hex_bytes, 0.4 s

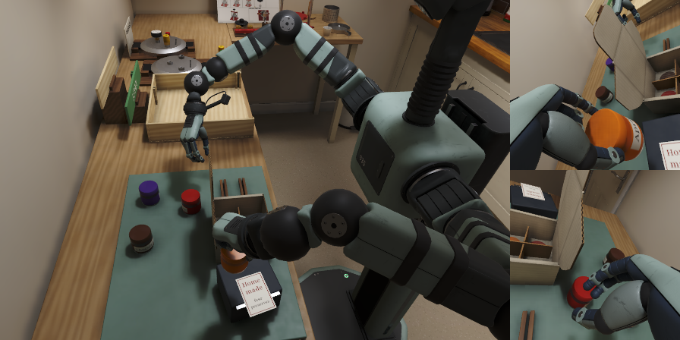R -119 610 753, 34 92 -18, -47 0 -88, 22, tips 13 22 105, 20 57 106, 5 57 105, -8 34 55. L -10 513 374, 0 99 15, 79 9 -61, 32, tips 13 -10 105, 13 -70 106, 5 -38 53, -9 -35 47. Base. Camera 1619, 3 66 75, 100 -5 0

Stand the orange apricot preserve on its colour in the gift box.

72CB1AA48779969962B97800800800800800800800800800800800800C1063DB0A7517417CACC2800800800800800800800800800800800800800800800
